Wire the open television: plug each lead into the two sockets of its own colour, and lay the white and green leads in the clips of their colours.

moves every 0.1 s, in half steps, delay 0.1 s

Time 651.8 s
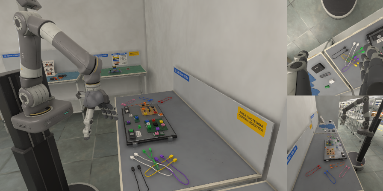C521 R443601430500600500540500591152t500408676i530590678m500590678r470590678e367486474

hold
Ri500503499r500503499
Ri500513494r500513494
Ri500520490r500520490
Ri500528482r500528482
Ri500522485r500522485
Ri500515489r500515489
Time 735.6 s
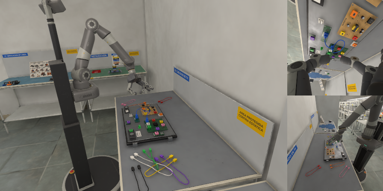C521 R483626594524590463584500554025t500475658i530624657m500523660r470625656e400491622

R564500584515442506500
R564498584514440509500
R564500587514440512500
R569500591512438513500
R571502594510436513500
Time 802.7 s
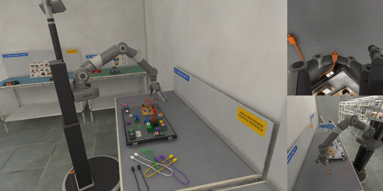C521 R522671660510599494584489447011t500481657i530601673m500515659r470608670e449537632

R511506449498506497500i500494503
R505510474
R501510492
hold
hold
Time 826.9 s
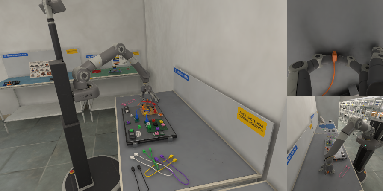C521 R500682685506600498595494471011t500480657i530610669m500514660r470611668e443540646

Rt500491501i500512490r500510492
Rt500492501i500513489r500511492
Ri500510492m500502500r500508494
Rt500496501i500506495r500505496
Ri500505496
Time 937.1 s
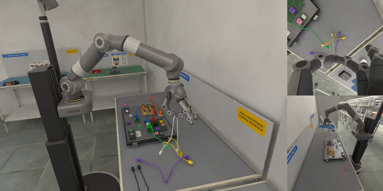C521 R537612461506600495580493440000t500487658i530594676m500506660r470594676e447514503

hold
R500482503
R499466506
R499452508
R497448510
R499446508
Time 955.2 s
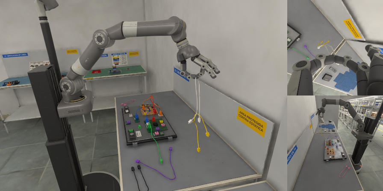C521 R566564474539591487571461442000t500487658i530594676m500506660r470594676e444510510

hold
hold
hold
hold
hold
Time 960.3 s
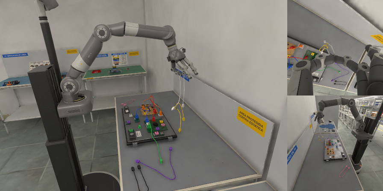C521 R559577537532595495554478419000t500487658i530594676m500506660r470594676e439503533

R511530444500504500500
R509526443498504501500
R509528443498504501500
R511530442
R511530442500502500500
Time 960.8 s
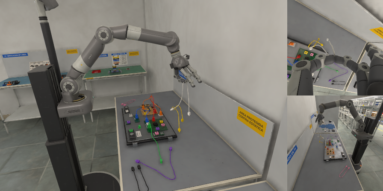C521 R562586522530595493552478417000t500487658i530594676m500506660r470594676e443506529

R508532444498504501500
R506534448498504501500
R504536449498504501500
R501540449
R503540448497502500500
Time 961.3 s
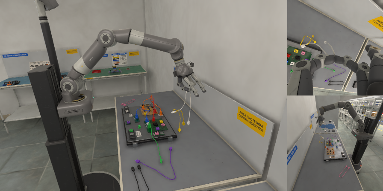C521 R564596507529595492549478416000t500487658i530594676m500506660r470594676e448511523

R502538453498502501500
R501522472498502501500
hold
hold
hold
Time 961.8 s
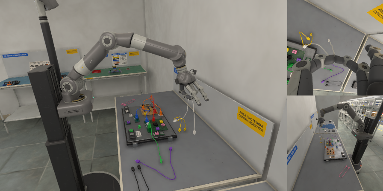C521 R564603497528596490548477415000t500487658i530594676m500506660r470594676e450514519

R500518477498502501500
R502538456
R503544448498502501500
R501542449498504501500
R499544456
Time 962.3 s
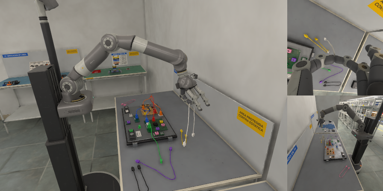C521 R565610490527596488547477415000t500487658i530594676m500506660r470594676e453517517

R497546457500502500500
R497550457500502500500
R495552461500504500500
R496552465e512524476
R495554464498502501500e512526476
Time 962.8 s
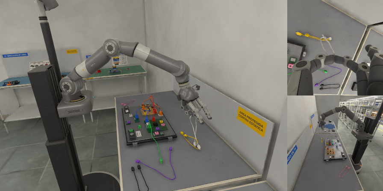C521 R564623478526596488545477414000t500487658i530594676m500506660r470594676e457524511

R495554461498504501500e513528478
R495554464
R493554465500502500500
R495552466500502500500
R496552468
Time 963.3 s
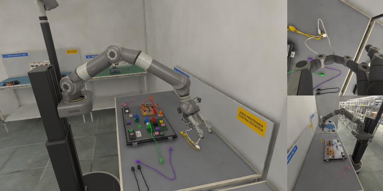C521 R563638467524596487543477413000t500487658i530594676m500506660r470594676e460532504

R497552470498502501500
R495552474
R493552478
R493550478500500500500
R493550478
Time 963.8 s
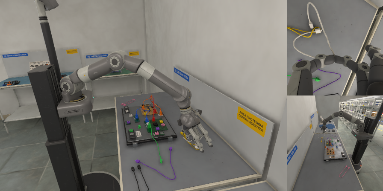C521 R561653460523596486542477412000t500487658i530594676m500506660r470594676e463541500

R496552478
R496552478498500501500
R494550479500500503500
R493546480
R494538485
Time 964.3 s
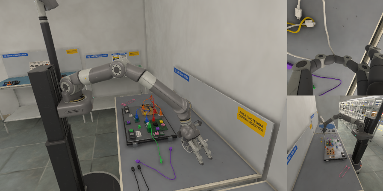C521 R560668453521597486543478412000t500487658i530594676m500506660r470594676e466551495

R497532490
R497526492
R495522494
R495516496
R499510498
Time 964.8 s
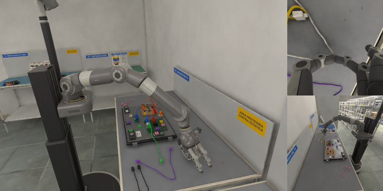C521 R558676450521597486543478412000t500487658i530594676m500506660r470594676e466557493

R500504500
hold
hold
hold
hold
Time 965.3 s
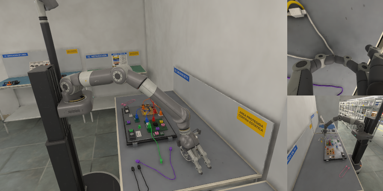C521 R558678450521597486543478412000t500487658i530594676m500506660r470594676e466558493

hold
hold
hold
hold
hold
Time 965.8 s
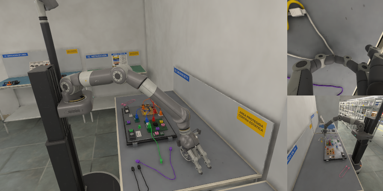C521 R558678450521597486543478412000t500487658i530594676m500506660r470594676e466558493

hold
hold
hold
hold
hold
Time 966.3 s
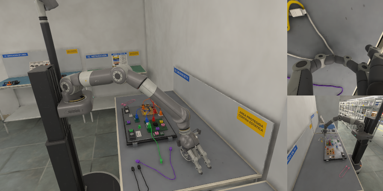C521 R558678450521597486543478412000t500487658i530594676m500506660r470594676e466558493

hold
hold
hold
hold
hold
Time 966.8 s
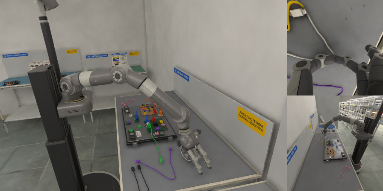C521 R558678450521597486543478412000t500487658i530594676m500506660r470594676e466558493

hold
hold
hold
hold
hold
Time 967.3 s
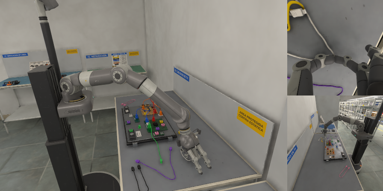C521 R558678450521597486543478412000t500487658i530594676m500506660r470594676e466558493

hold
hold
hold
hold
Ri500501500m500491494
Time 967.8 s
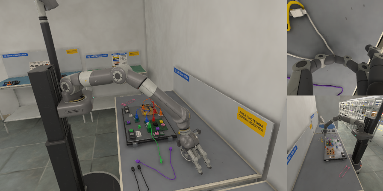C521 R558678450521597486543478412000t500487658i530594676m500506660r470594676e466558493

Rt500500498i500508496m500499497r500508496
Rt500488501i500517491m500515500r500517491
Rt500479500i500522486m500526500r500527483
Rt500478500i500520486m500526500
Rt500485500i500515488m500517500r500514489
Ri500509493m500507500r500507494
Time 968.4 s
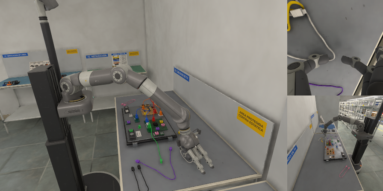C521 R558678450521597486543478412038t500469658i530617662m500530660r470620661e466558493

hold
Rt500499500i500502498
hold
hold
R500484500
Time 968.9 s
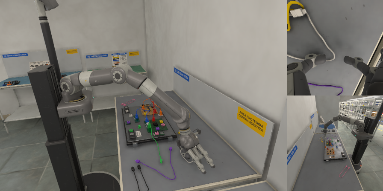C521 R558678450521597486543478412046t500464658i530624657m500533660r470624657e466558493

R500468500
R501456502
R500452507500502500500
R505450516502504499500
R506452528503508500500
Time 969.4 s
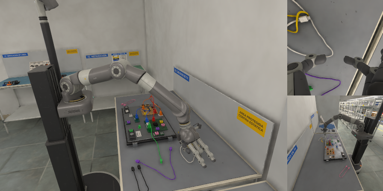C521 R558668451522597486542478412046t500464658i530624657m500533660r470624657e465552494

R511454537503510500500
R513460540503510500500
R509472531503508500500i500500501
R506482521
R502492509500502500500
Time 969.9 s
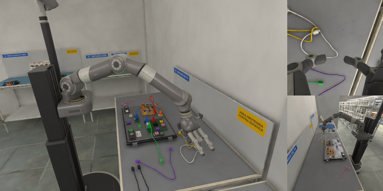C521 R561657460521597486534480408046t500464658i530625656m500533660r470624657e465544500

Ri500499501
hold
hold
R505514529504508495500t500507500m500492500
R507530560506516491500t500499501m500499500
R508542574504520489500t500503499i500499501m500494498r500497502
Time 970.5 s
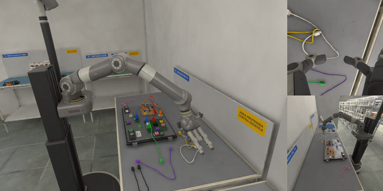C521 R562658463522597487531480407044t500465658i530625657m500532660r470625657e465543502

R508546574504520489500t500505500i500500499m500495500r500501500
R505546559504516489500m500496501
R504540542504512492500i500501499m500496501r500502499
R501528522502506496500t500504500m500497500
R499520508
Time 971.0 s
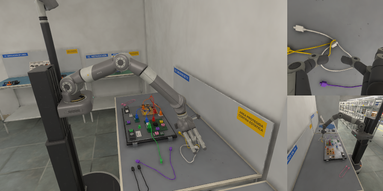C521 R564669480529595487513482403031t500471658i530621661m500526660r470625656e468545512

Rt500499500m500499500
R500502500t500501499i500501499m500496499r500498502
Rt500502500i500502498m500499500r500499500
Rt500502499m500497499r500499501
R500502500500504500500t500502500i500504496m500501501r500501499
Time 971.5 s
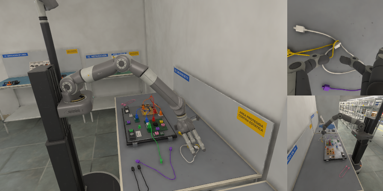C521 R564672481529595487513482402026t500473658i530622660m500522660r470624658e469546513

R500518500500522500500r500504496
R501534502500536500500r500503497
R501536504500524500500i500504496m500501500
R501526502r500504497
R500516497499502498500
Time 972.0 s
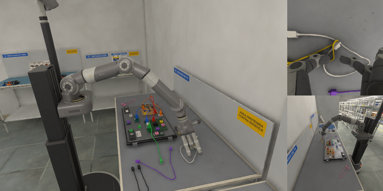C521 R564678482526595482495483402025t500475658i530622660m500522660r470622659e471552518

R500512500r500502498
R500508503
hold
hold
Rt500504501i500503497m500495500
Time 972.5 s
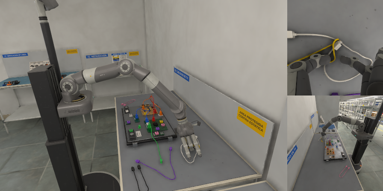C521 R564680481527595481494482402024t500476657i530622660m500523660r470625657e472554519

hold
R499504498m500495500
Rt500503501m500495500
Rm500495500
Rt500503501m500495500
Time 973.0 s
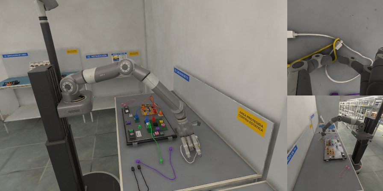C521 R564680482527595482494483402014t500480657i530621660m500517660r470625657e472554519

Rt500503501m500495500
Rt500504500m500495500
Rt500504500m500495500
Rt500504500m500495500
Rt500504500m500494499
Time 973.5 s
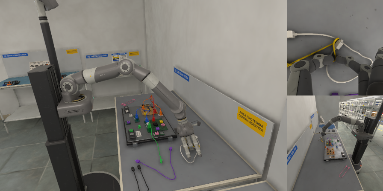C521 R564680481527595482494482402003t500484658i530621660m500511661r470625657e472554519

Rt500504500m500494499
Rt500504500m500494499
Rt500504500
Rt500500499m500497498
Rt500503498i500501499m500493496r500496503
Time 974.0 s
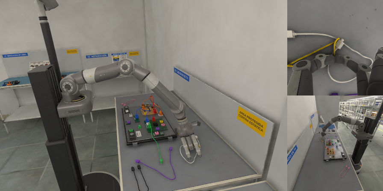C521 R564680481527595481494482402000t500488658i530621660m500507662r470625657e472554519

Rt500506496i500497502m500489493r500493506
Ri500493505m500488493r500493506
R500500500i500493506r500492506
R503494500501498494500i500495503r500492506
R506488501502498489500i500498501r500492506
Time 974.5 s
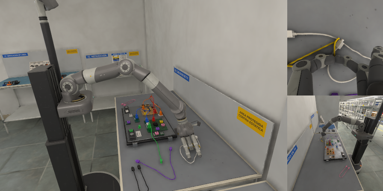C521 R564680481527595481494482402000t500488658i530611668m500506661r470617663e472554519

R507482500503500488500i500497502r500492505
R512480499505506486500i500493504r500492505
R516482498505514486500r500492505
R519486496506522488500i500496502r500492505
R522488493507530490500i500496502r500492504
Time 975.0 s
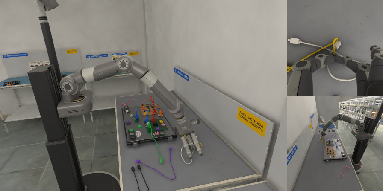C521 R567676481537591483488486402000t500487658i530604672m500506661r470605671e470549517

R522492489508534491500i500496502r500495502e506516515
R519494486507536492500r500497501e508520517
R517496482506536495500i500496502r500496501e509526521
R516496481506536495500i500497501
R514498482506536495500
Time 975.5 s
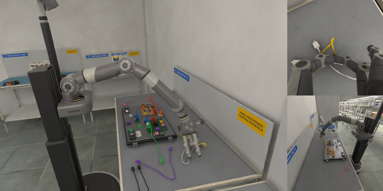C521 R572674477537590477456495410000t500487658i530599675m500506661r470597675e472554522

R511496482506534495500i500498501
R511496484506530495500i500498501
R508498487504522495500
R505498494500514497500
R502498499500506500500
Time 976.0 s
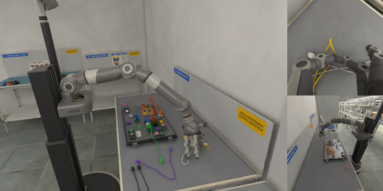C521 R576673473534590472432503427000t500487658i530596676m500506661r470594676e474561525

R500500500
hold
hold
hold
hold
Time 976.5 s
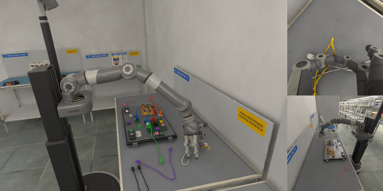C521 R576673472533590471430503429000t500487658i530595676m500506661r470594676e474562526

hold
R498486504500498500500
R496472508501494502500
R494462512500492503500
R494458512500490503500
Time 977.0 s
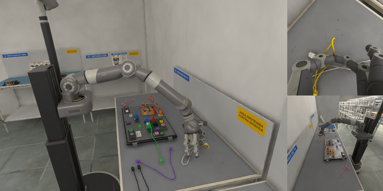C521 R575670473533590472432503427000t500487658i530595676m500506661r470594676e473559526

R496456515501490504500
R494454512501490504500
R494456512500490503500
R496462511500492503500
R497474510501494502500
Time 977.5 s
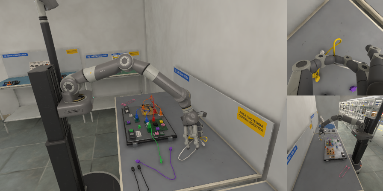C521 R574658477533591475439501421000t500487658i530595676m500506661r470594676e470548527

R498484504
R498492501
hold
hold
hold
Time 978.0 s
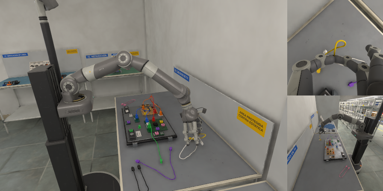C521 R573654478533591476441501419000t500487658i530595676m500506661r470594676e469544527

hold
hold
hold
hold
R501486492498492501500
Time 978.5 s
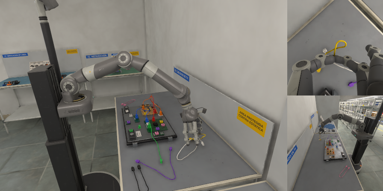C521 R573654478533591476441501419000t500487658i530595676m500506661r470594676e469545527

R504470482497486502500
R503458475498482501500
R502456473498480501500
R503458470498482501500
R504462469497484502500
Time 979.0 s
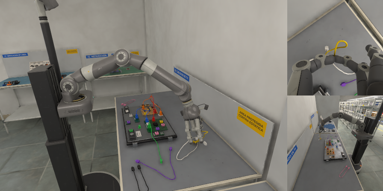C521 R574646473535591479452498412000t500487658i530595676m500506661r470594676e467540521

R505468466497486502500
R503472465497490502500
R501476462496492501500
R502476463496490501500
R502470466497490500500
